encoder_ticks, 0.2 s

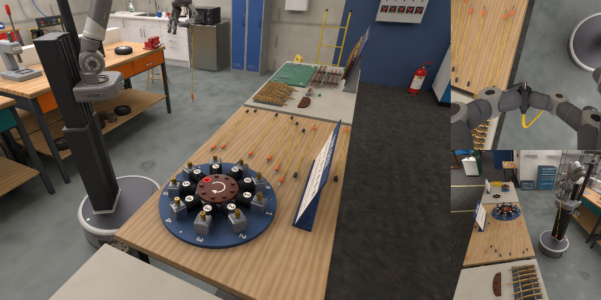R joints -19 18 16 74 -69 119 -165, 562 173 1390, 12 -40 -91, -91 32 -26, 6, tips 0 -17 158, 30 95 176, 0 12 160, -30 95 176. Torso joints 871. Base. Camera 600 -1491 1644, 9 83 -56, 99 -11 0
1831,2254,2236,2891,1265,3398,176,6,0,-17,158,30,95,176,0,12,160,-30,95,176,871,0,0,2048

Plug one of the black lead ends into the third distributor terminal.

1831,2254,2235,2889,1264,3401,174,0,0,-5,151,30,95,177,0,-7,148,-30,95,176,871,0,0,2048
